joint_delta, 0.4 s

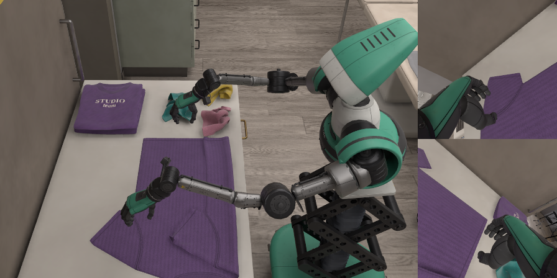R joints 57 40 -37 92 40 -79 28, 628 -243 929, 2 -1 -100, 100 2 2, 42, tips 15 19 124, 21 75 125, 4 75 125, -12 76 122, -27 77 109. L joints 75 17 -30 45 30 -68 9, 749 248 929, 1 -1 -100, -100 -2 -1, 42, tips 15 -18 124, 21 -75 125, 4 -75 125, -13 -76 122, -28 -77 109. Torso joints 234. Base. Camera 528 1216 2139, 0 -74 -67, -100 -1 1

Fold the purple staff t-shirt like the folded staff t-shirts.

R533483500473508477487501t500500500i500500500m500500500r500500500l500500500 L563467498399501517472501t500500500i500500500m500500500r500500500l500500500 B500500500
